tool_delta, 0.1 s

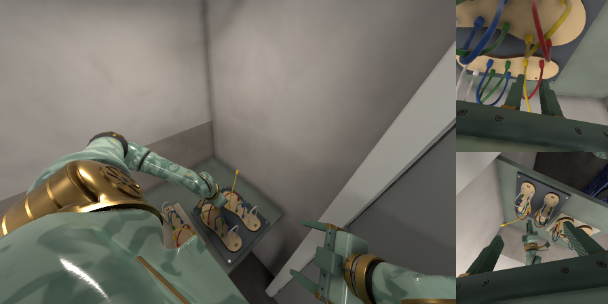R 175 401 136, -31 76 57, -37 46 -81, 100. L -27 598 398, 29 90 34, -63 -9 77, 26. Base. Head 46 39. Camera 707, 0 63 78, 100 0 0

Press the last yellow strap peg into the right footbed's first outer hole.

R500500500 L486524489482495535500 B500500500
